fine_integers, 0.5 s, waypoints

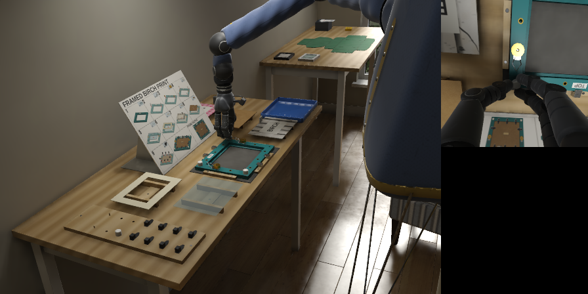R 672 -561 47, -1 0 -100, 20 98 0, 3, tips 0 -14 176, 15 12 178, -15 10 177. Base. Camera 228 1042 773, 26 -87 -43, -96 -26 -6
67188,-56096,4749,-3167,-31164,10,268,0,-1387,17631,1517,1249,17800,-1517,1013,17734,0,0,0

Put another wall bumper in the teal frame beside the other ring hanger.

67130,-56128,4605,-3170,-31167,10,0,0,-788,17431,1517,606,17565,-1517,611,17633,0,-1,2
